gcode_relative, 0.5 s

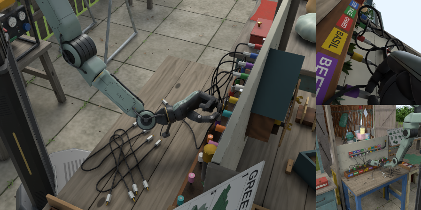R 623 -422 152, 74 -68 0, 64 70 32, 0, tips 12 46 129, 25 65 133, 8 53 83, -13 49 74. Base. Camera 163 -1175 980, 21 70 -68, 96 -29 0

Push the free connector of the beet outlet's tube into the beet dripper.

G91 G1 X1.8 Y-0.7 Z15.2 A-0.3 B-0.7 C0.1 S8.7
M100 (thumb) -4.5 -24.9 5.9
M100 (index) -4.8 31.1 7.3
M100 (middle) -1.0 -0.5 5.6
M100 (ring) 0.0 -0.2 5.1
